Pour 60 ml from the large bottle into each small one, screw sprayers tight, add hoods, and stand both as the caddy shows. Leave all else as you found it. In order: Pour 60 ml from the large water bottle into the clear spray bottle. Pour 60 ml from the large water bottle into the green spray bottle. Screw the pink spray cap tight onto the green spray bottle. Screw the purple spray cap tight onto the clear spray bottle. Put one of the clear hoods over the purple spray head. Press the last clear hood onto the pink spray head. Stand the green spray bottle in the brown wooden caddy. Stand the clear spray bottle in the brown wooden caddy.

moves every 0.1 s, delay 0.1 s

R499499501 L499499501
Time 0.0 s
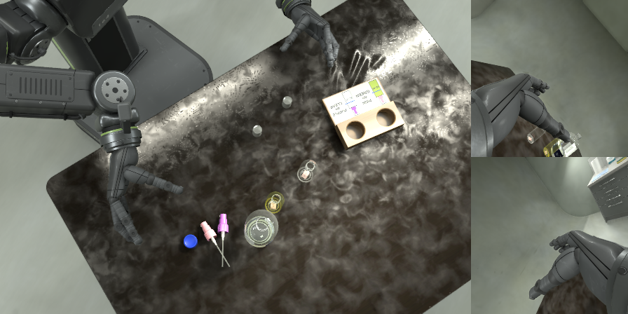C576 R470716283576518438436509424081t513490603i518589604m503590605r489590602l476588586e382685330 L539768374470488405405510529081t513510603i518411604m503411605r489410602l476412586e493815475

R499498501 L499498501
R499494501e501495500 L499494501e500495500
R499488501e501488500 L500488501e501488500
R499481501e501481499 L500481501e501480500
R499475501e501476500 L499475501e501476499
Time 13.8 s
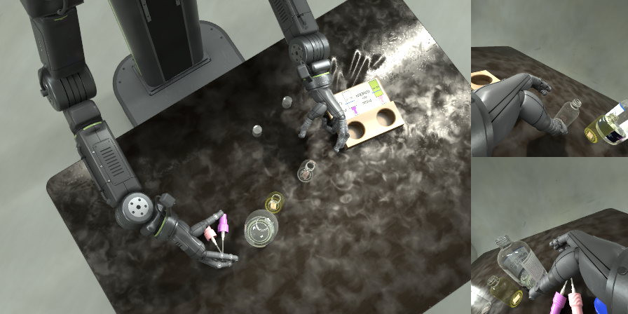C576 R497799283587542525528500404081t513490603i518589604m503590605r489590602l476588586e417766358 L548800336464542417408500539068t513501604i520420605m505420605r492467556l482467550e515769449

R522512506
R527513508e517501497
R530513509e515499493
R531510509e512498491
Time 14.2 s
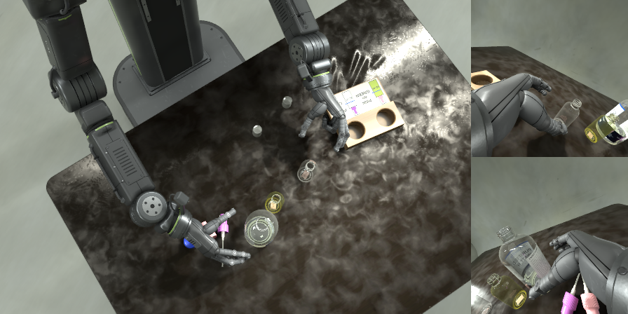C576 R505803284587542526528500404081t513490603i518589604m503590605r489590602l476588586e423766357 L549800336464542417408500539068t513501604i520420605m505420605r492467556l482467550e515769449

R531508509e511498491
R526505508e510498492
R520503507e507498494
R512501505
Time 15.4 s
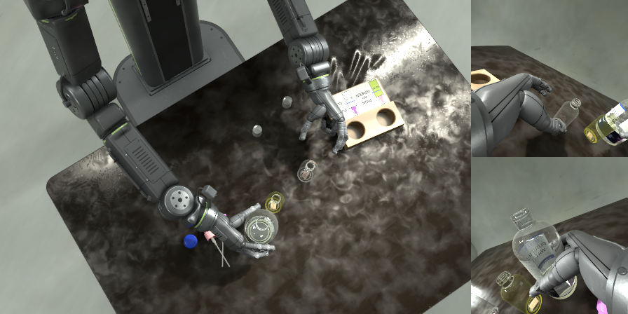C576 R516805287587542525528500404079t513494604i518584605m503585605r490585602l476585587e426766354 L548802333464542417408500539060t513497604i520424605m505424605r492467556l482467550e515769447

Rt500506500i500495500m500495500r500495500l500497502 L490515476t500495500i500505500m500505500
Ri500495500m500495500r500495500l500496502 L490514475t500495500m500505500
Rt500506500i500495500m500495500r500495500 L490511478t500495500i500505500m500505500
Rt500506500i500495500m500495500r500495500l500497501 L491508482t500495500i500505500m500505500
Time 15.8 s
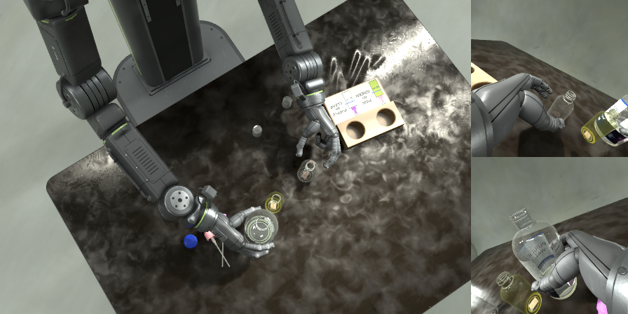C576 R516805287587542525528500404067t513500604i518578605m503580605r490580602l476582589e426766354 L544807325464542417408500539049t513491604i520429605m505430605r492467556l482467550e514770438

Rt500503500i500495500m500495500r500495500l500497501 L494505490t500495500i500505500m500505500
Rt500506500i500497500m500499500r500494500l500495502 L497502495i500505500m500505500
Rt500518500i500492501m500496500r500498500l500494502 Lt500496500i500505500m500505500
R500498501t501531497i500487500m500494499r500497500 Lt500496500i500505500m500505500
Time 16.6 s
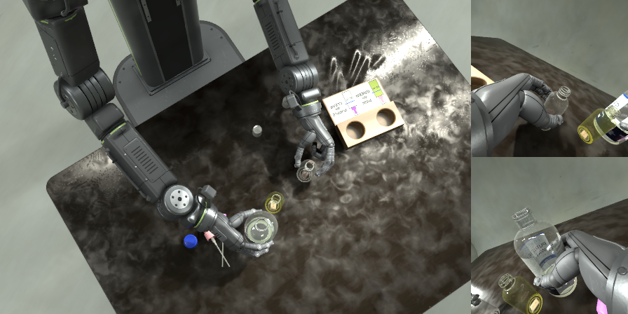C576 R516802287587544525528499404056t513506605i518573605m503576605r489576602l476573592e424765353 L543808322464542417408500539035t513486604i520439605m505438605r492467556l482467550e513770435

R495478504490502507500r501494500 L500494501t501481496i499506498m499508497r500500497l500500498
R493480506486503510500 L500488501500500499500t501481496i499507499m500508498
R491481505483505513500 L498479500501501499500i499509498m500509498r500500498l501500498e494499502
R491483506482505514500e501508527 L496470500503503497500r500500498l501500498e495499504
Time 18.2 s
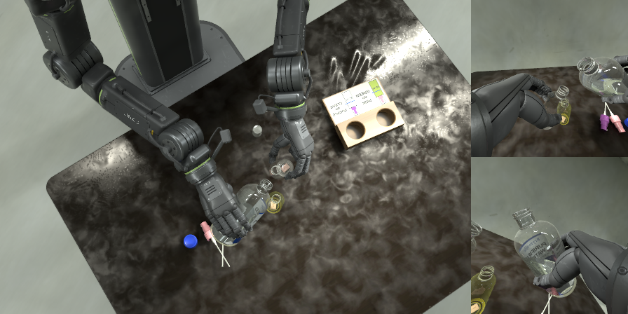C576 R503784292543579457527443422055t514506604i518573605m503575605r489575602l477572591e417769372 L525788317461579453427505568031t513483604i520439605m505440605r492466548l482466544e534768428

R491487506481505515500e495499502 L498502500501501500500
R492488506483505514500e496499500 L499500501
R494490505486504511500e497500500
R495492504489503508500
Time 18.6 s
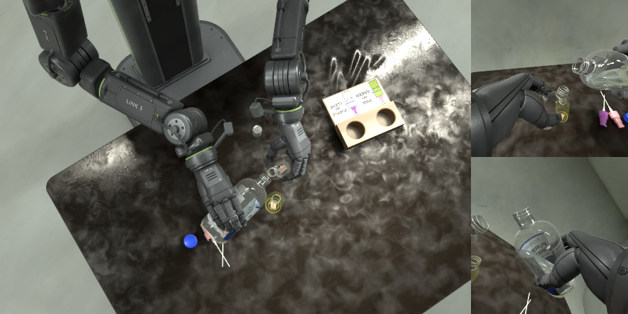C576 R500780293527575439533434433055t514506604i518573605m503575605r489575602l477572591e415769373 L524788317461580454428504569031t513483604i520439605m505440605r492466548l482466544e535767427

R497495502493502505500t499530495l499500500
hold
hold
hold
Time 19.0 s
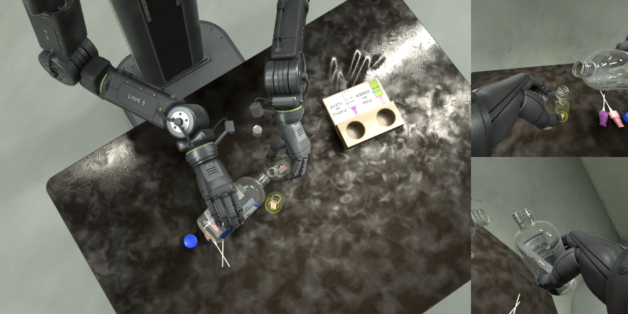C576 R499778293523572435535431436055t513506605i518573605m503575605r489575602l476572591e415769373 L524788317461580454428504569031t513483604i520439605m505440605r492466548l482466544e535767427

hold
R500499502499500501500 L500499501501500499500
R500499503498500502500 L500499501502500498500e507498496
R501499503497500503500 L499499500503500497500e510496494
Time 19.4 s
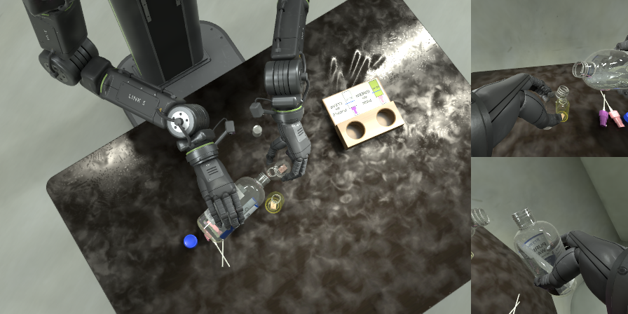C576 R499778293522572434536431437055t513506605i518572605m503575605r489575602l476572591e415769374 L524788317462581455428504569031t513483604i520439605m505440605r492466548l482466544e535767427

R501499504496499504500 L499498500503500496500
R502499504495499505500 L500499501503500497500e508497494
R501499504495500506500 L499498501503500497500
R501499504495500506500
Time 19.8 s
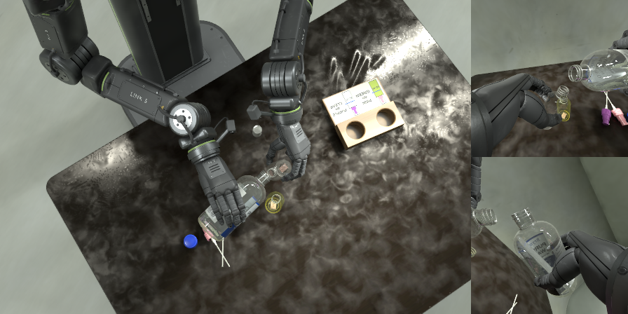C576 R500779294519570431540430441055t513506605i518572605m503575605r489575602l476572591e416769374 L524788317465583458428504569031t513483604i520439605m505440605r492466548l482466544e538766425

R501499504495500505500t502533493i499482498m500490499r500496500l501496501
R501499503496500504500e500499497
R501500503497500503500
R500499502498500502500e498499493
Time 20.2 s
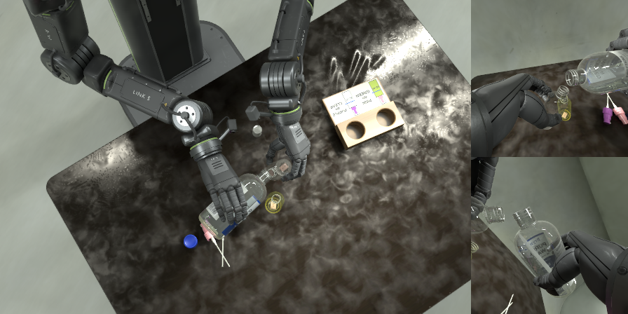C576 R500778294515567427543429444055t514506605i517572605m503575605r489574602l476570592e416769374 L524788317465584459428504569031t513483604i520439605m505440605r492466548l482466544e538766424

Rt501534493i500482498m501489499l500499500
hold
hold
hold
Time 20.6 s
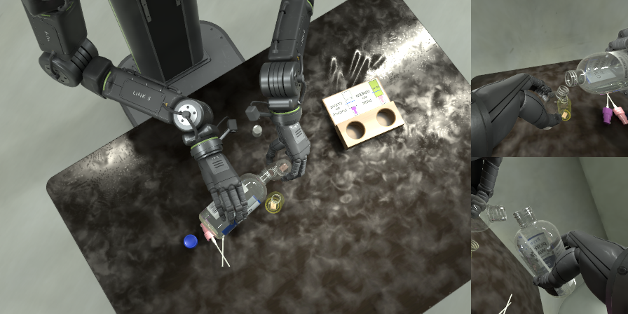C576 R500778294515567427544429444055t515506605i517572605m503574605r489574602l476570592e415769373 L524788317465584459428504569031t513483604i520439605m505440605r492466548l482466544e538766424

hold
hold
hold
hold
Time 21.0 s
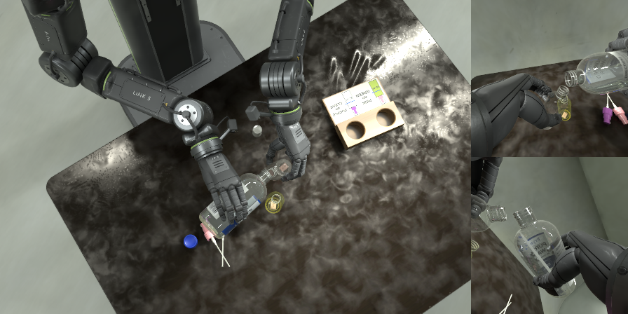C576 R500778295515567427544429444055t515506605i517572605m503574605r489574602l476570592e415769373 L524788317465584459428504569031t513483604i520439605m505440605r492466548l482466544e538766424

hold
hold
hold
R500499501498500502500
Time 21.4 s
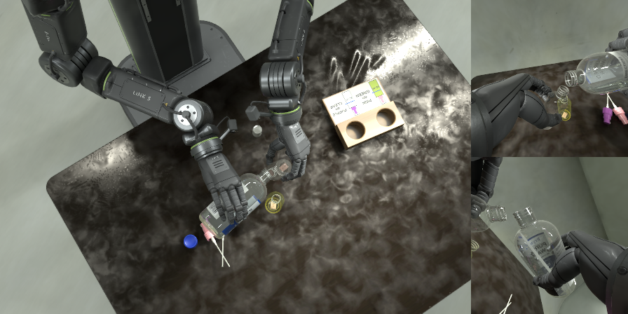C576 R500778295515567427544429444055t515506605i517572605m503574605r489574602l476570592e415769373 L524788317465584459428504569031t513483604i520439605m505440605r492466548l482466544e538766424

R500498501497499504500
R501498501496499504500
R500497501496500504500
R500498501497500503500
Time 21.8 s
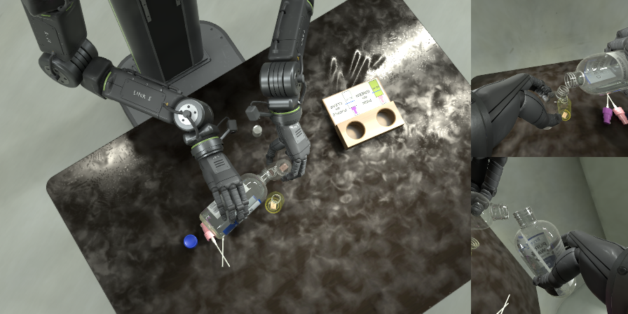C576 R500778294512564424547429448055t515506605i517572605m503574605r489574602l476570592e415769372 L524788317465584459428504569031t513483604i520439605m505440605r492466548l482466544e538766424

R500497501498500503500
R500497501498500502500
R500496501498500502500
R500496502497500502500
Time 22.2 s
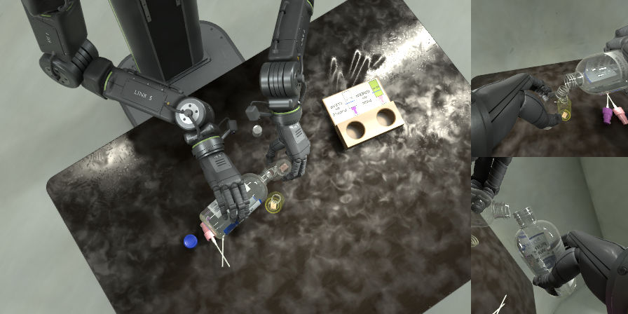C576 R500777294511563423549429449055t515506605i517572605m503574605r489574602l476570592e415769372 L524788317465584459428504569031t513483604i520439605m505440605r492466548l482466544e538766424

R500496502497500502500
R500496502498500502500
R500497501498500502500
R500497501
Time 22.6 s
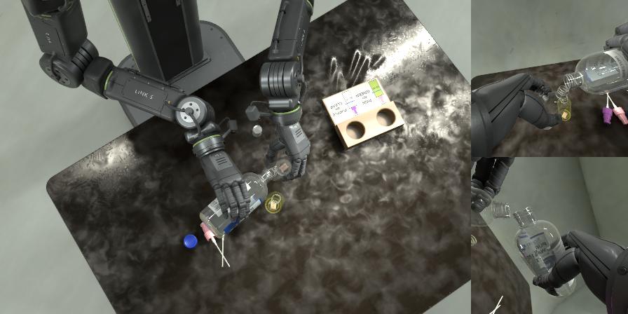C576 R501776295509561421551429451055t515506605i517572605m503574605r489574602l476570592e416769372 L524788317465584459428504569031t513483604i520439605m505440605r492466548l482466544e538766424

R500498501499500501500
R500498501499500501500
hold
hold
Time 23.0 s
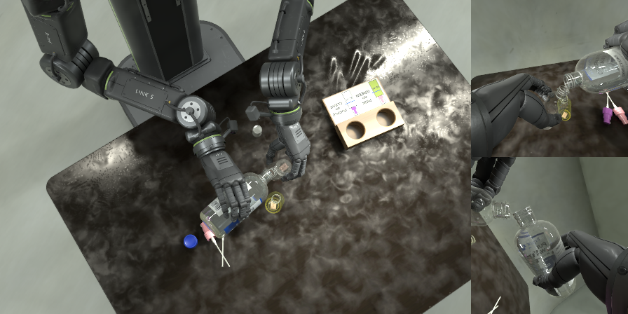C576 R501776294508560421552429452055t515506605i517572605m503574605r489574602l476570592e416769372 L524788317465584459428504569031t513483604i520439605m505440605r492466548l482466544e538766424

hold
hold
hold
R500498502500500501500
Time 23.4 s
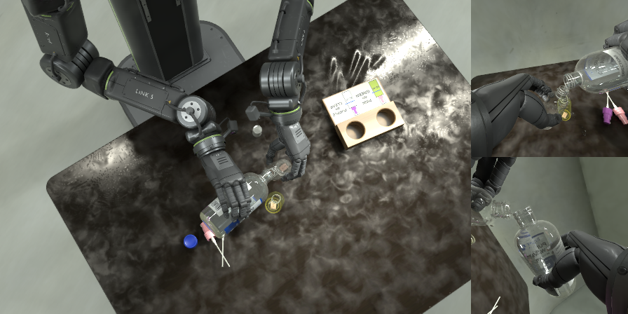C576 R501776294508560421552429452055t515506605i517572605m503574605r489574602l476570592e416769372 L524788317465584459428504569031t513483604i520439605m505440605r492466548l482466544e538766424

hold
hold
R500499501499500500500
hold
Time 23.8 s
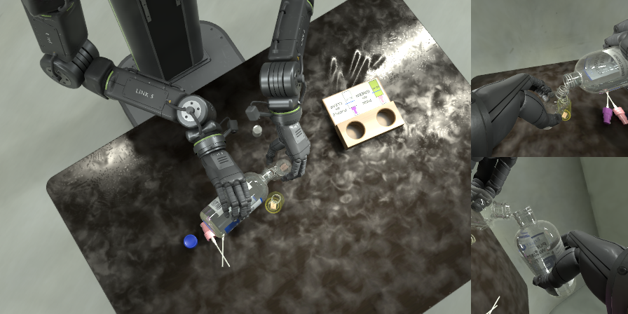C576 R501776295508560420553430452055t515506605i517572605m503574605r489574602l476570592e416769372 L524788317465584459428504569031t513483604i520439605m505440605r492466548l482466544e538766424

hold
R499498501
hold
R499498501500500501500
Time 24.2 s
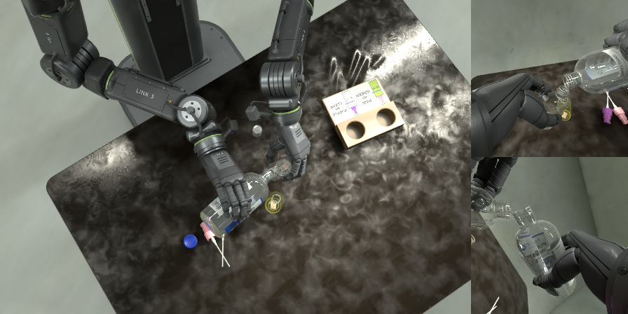C576 R501776295508560420552429452055t515506605i517572605m503574605r489574602l476570592e416769372 L524788317465584459428504569031t513483604i520439605m505440605r492466548l482466544e538766424

hold
hold
R500499501499500500500
hold
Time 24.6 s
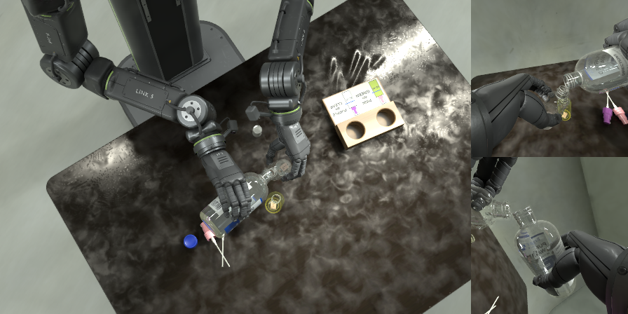C576 R501776295507560420553430452055t515506605i517572605m503574605r489574602l476570592e416769372 L524788317465584459428504569031t513483604i520439605m505440605r492466548l482466544e538766424

hold
hold
hold
hold
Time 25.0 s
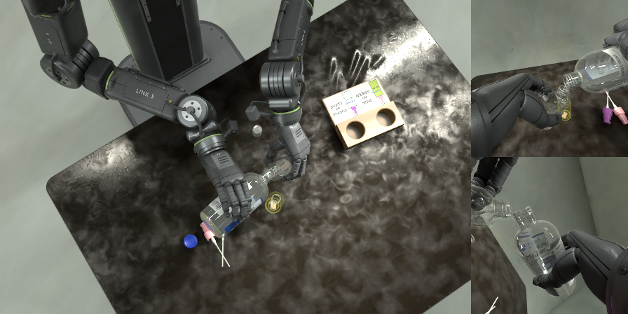C576 R501776295507559420553430453055t515506605i517572605m503574605r489574602l476570592e416769372 L524788317465584459428504569031t513483604i520439605m505440605r492466548l482466544e538766424

hold
hold
hold
hold
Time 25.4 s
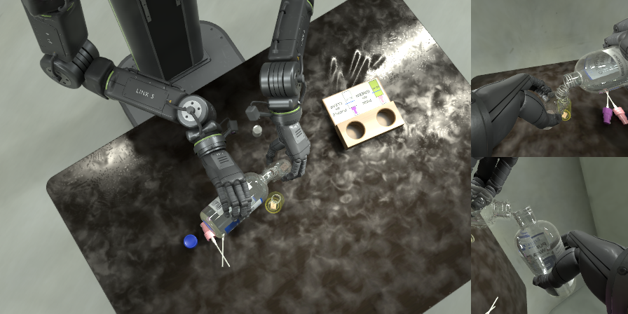C576 R501776295507559420553430453055t515506605i517572605m503574605r489574602l476570592e416769372 L524788317465584459428504569031t513483604i520439605m505440605r492466548l482466544e538766424

hold
hold
hold
hold
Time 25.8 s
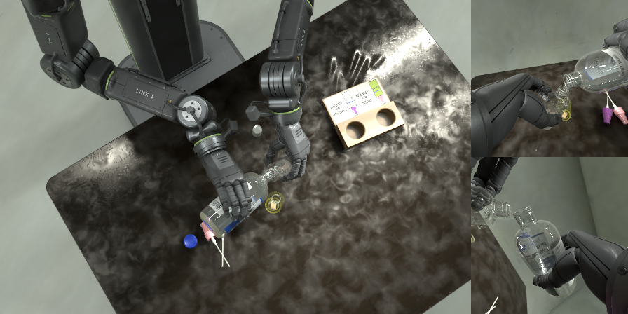C576 R501776295507559420553430453055t515506605i517572605m503574605r489574602l476570592e416769372 L524788317465584459428504569031t513483604i520439605m505440605r492466548l482466544e538766424

R500497502499500501500
R500496503498500502500
hold
hold
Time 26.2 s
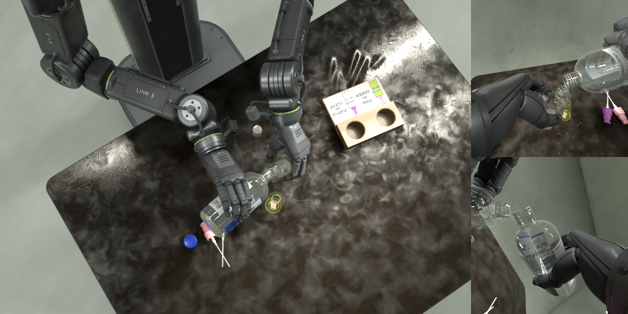C576 R501775295506558419554430454055t515506605i517572605m503574605r489574602l476570592e416769372 L524788317465584459428504569031t513483604i520439605m505440605r492466548l482466544e538766424

R500498501
hold
hold
hold
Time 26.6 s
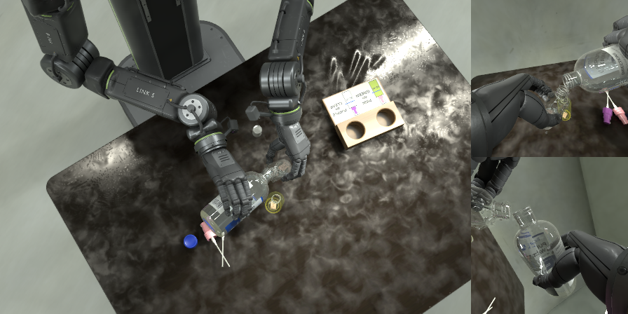C576 R501775295506558419554430454055t515506605i517572605m503574605r489574602l476570592e416769372 L524788317465584459428504569031t513483604i520439605m505440605r492466548l482466544e538766424

hold
hold
hold
hold
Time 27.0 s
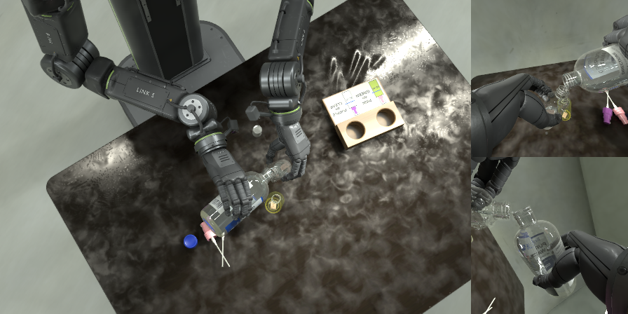C576 R501775295506558419554430454055t515506605i517572605m503574605r489574602l476570592e416769372 L524788317465584459428504569031t513483604i520439605m505440605r492466548l482466544e538766424

hold
hold
hold
hold
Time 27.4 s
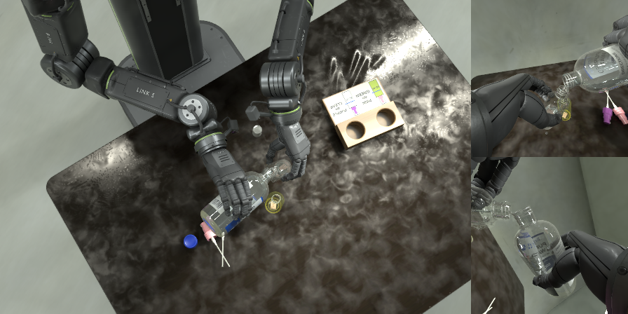C576 R501775295506558419554430454055t515506605i517572605m503574605r489574602l476570592e416769372 L524788317465584459428504569031t513483604i520439605m505440605r492466548l482466544e538766424

hold
hold
R500498501499500502500
R500497502498500503500
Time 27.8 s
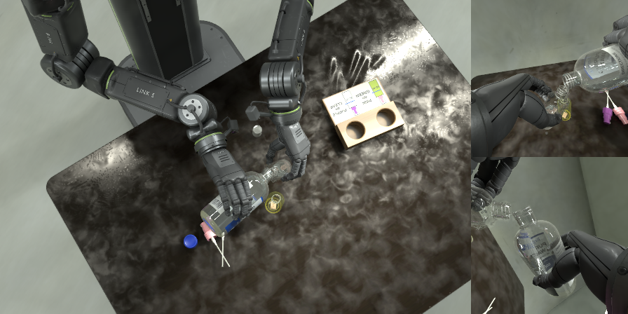C576 R501775295506558419555430454055t515506605i517572605m503574605r489574602l476570592e416769372 L524788317465584459428504569031t513483604i520439605m505440605r492466548l482466544e538766424

hold
hold
hold
hold
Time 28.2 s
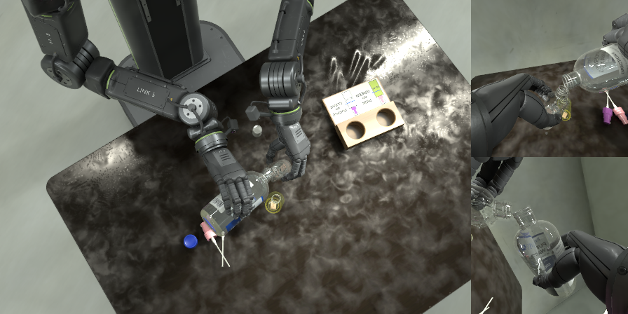C576 R501774295505557418556430455055t515506605i517572605m503574605r489574602l476570592e416769372 L524788317465584459428504569031t513483604i520439605m505440605r492466548l482466544e538766424

hold
hold
hold
hold
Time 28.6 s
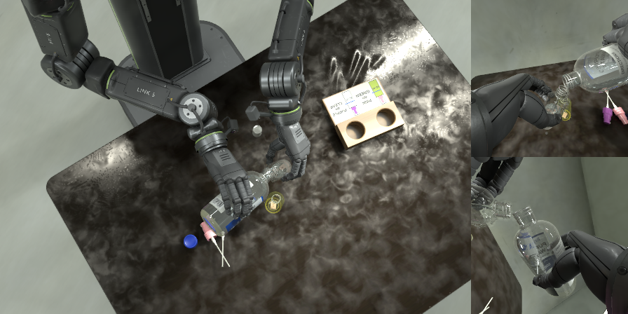C576 R501774295505557418556430455055t515506605i517572605m503574605r489574602l476570592e416769372 L524788317465584459428504569031t513483604i520439605m505440605r492466548l482466544e538766424

hold
hold
hold
hold
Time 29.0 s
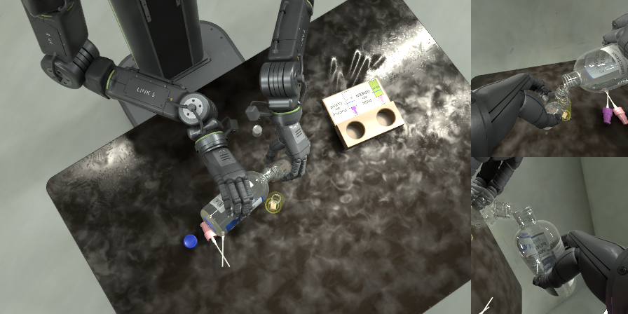C576 R501774295505557418556430455055t515506605i517572605m503574605r489574602l476570592e416769372 L524788317465584459428504569031t513483604i520439605m505440605r492466548l482466544e538766424

hold
hold
hold
hold
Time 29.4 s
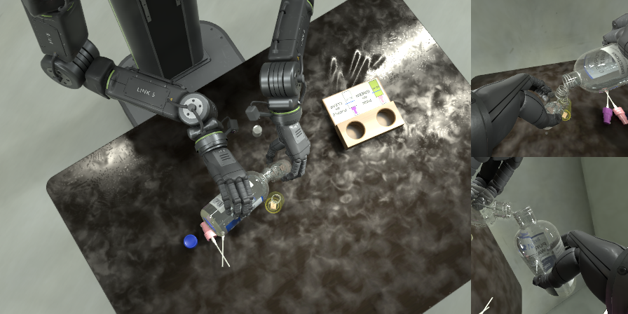C576 R501774295505557418556430455055t515506605i517572605m503574605r489574602l476570592e416769372 L524788317465584459428504569031t513483604i520439605m505440605r492466548l482466544e538766424

hold
hold
hold
hold
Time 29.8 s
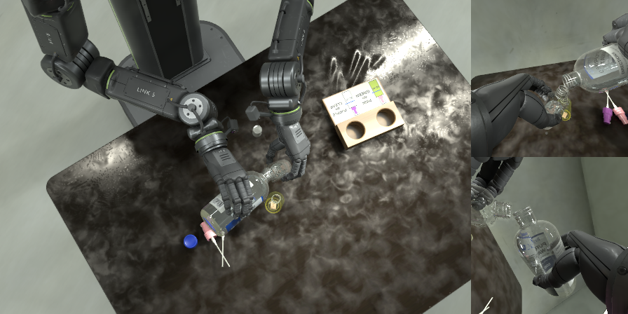C576 R501774295505557418556430455055t515506605i517572605m503574605r489574602l476570592e416769372 L524788317465584459428504569031t513483604i520439605m505440605r492466548l482466544e538766424

hold
hold
hold
hold
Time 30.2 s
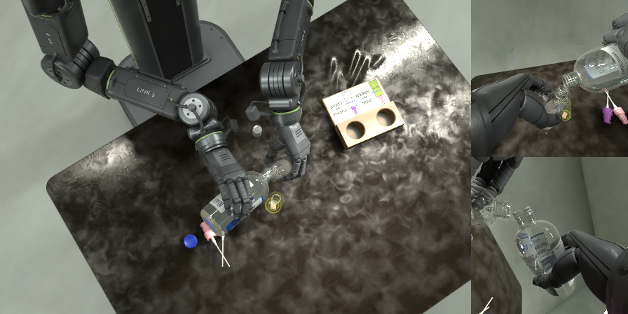C576 R501774295505557418556430455055t515506605i517572605m503574605r489574602l476570592e416769372 L524788317465584459428504569031t513483604i520439605m505440605r492466548l482466544e538766424

hold
hold
hold
hold
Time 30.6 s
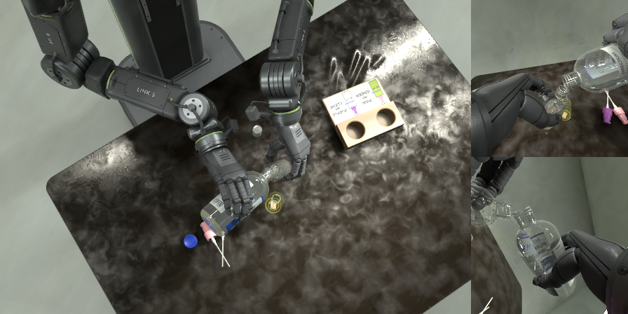C576 R501774295505557418556430455055t515506605i517572605m503574605r489574602l476570592e416769372 L524788317465584459428504569031t513483604i520439605m505440605r492466548l482466544e538766424

hold
hold
R500499501
hold
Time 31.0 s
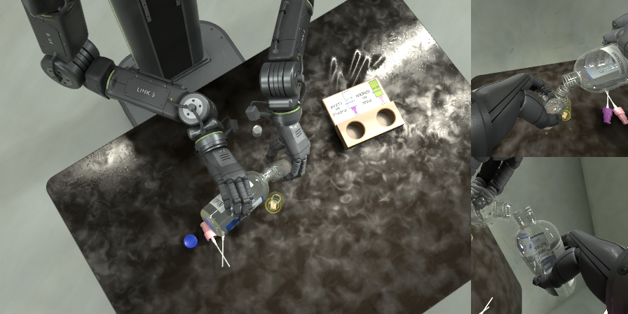C576 R501774295505557418556430455055t515506605i517572605m503574605r489574602l476570592e416769372 L524788317465584459428504569031t513483604i520439605m505440605r492466548l482466544e538766424

R500501501502500498500
R499503500504500495500
R498506500505500493500
R498507500506500493500
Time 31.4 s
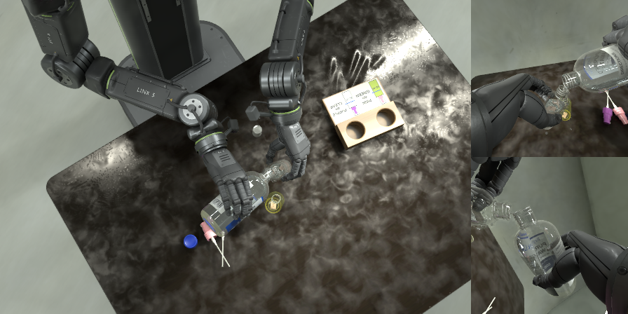C576 R501775295507559420553430453055t515506605i517572605m503574605r489574602l476570592e416769372 L524788317465584459428504569031t513483604i520439605m505440605r492466548l482466544e538766424

R498507500506500493500
R498505500506500494500
R499503500
hold
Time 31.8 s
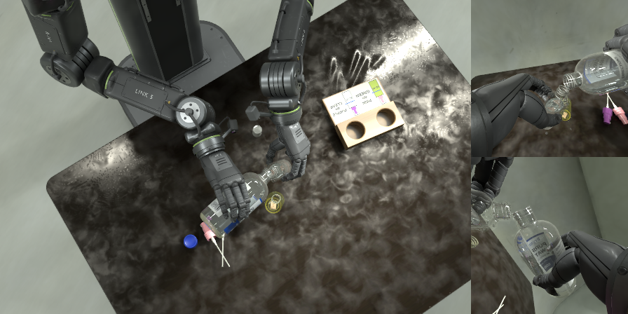C576 R501778295511564424548429448055t515506605i517572605m503574605r489574602l476570592e416769373 L524788317465584459428504569031t513483604i520439605m505440605r492466548l482466544e538766424

hold
hold
hold
hold
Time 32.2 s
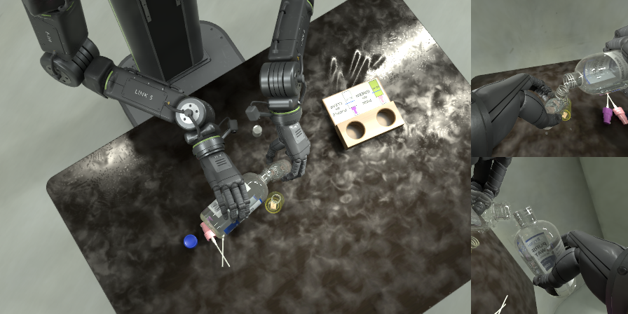C576 R501778295511564424548429448055t515506605i517572605m503574605r489574602l476570592e416769373 L524788317465584459428504569031t513483604i520439605m505440605r492466548l482466544e538766424

hold
hold
hold
hold
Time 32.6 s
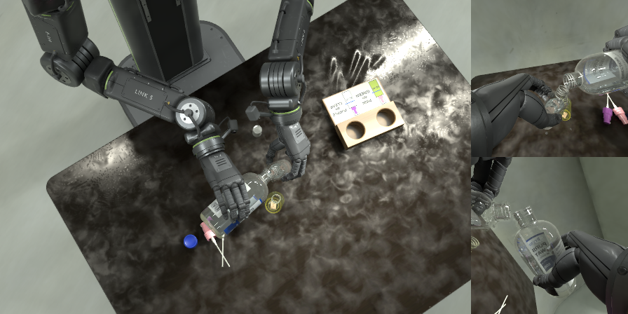C576 R501778295511564424548429448055t515506605i517572605m503574605r489574602l476570592e416769373 L524788317465584459428504569031t513483604i520439605m505440605r492466548l482466544e538766424

hold
hold
hold
hold
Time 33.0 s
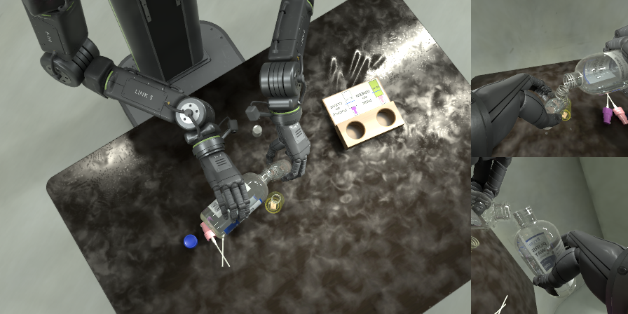C576 R501778295511564424548429448055t515506605i517572605m503574605r489574602l476570592e416769373 L524788317465584459428504569031t513483604i520439605m505440605r492466548l482466544e538766424

hold
hold
hold
R499499500501500499500 L501501502
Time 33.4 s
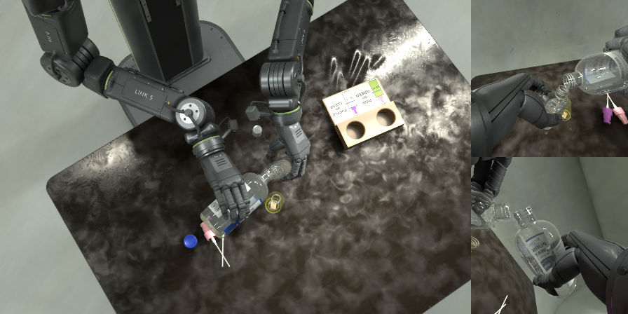C576 R501778295511564424548429448055t515506605i517572605m503574605r489574602l476570592e416769373 L524788317465584459428504569031t513483604i520439605m505440605r492466548l482466544e538766424

R498498500501500498500 L503504503
R497497499502500497500 L507507504500499500500
R496496498503500496500 L511509505499498500500
R495495497504500496500 L518511503496494502500
